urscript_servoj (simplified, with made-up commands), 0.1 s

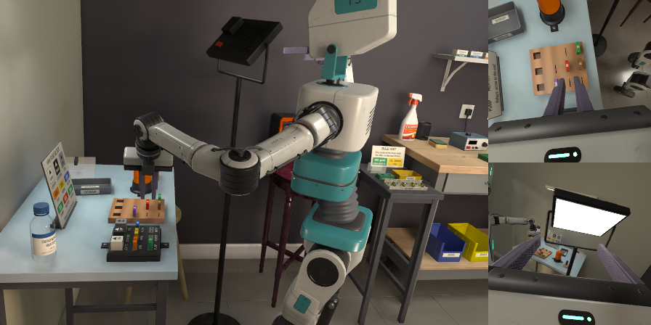R joints -2 64 73 114 -43 85 -19, 293 -346 505, 59 81 -7, 81 -58 8, 128. L joints 48 71 -43 96 -87 78 -39, 490 364 90, 22 -34 -91, -84 -54 0, 20. Torso joints 394. Base. Camera -163 1311 597, 34 -89 -32, -92 -39 10
right: servoj([-0.0303, 1.1118, 1.2772, 1.9878, -0.7498, 1.4859, -0.3376])
right: rq_move(0)
left: servoj([0.8370, 1.2394, -0.7581, 1.6732, -1.5197, 1.3654, -0.6789])
left: rq_move(215)
set_torso([0.394])
set_base([0.000, 0.000, 0.0000])

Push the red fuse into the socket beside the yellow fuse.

left: servoj([0.8856, 1.1104, -0.7889, 1.6316, -1.6049, 1.3799, -0.6168])
